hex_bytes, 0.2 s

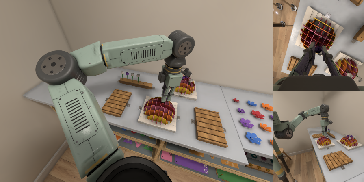R 139 379 356, 0 100 0, -16 0 99, 19. Base. Camera 515, 0 70 72, 100 0 0

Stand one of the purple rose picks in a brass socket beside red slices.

7FD80D84F800800800D84800800800
